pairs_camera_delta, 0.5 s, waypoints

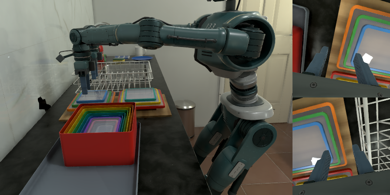R -254 -108 1189, 3 94 33, -4 -33 94, 44. L -244 -34 980, 3 94 33, -4 -33 94, 51. Base. Camera 415, -3 -94 -33

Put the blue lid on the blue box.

R: position x=+2 y=+52 z=+19 rotation rx=+0.0 ry=+0.1 rz=+0.2 | L: position x=+2 y=+53 z=+18 rotation rx=-0.1 ry=+0.0 rz=+0.1 | base forward=+0 left=+0 turn_left=+0.0
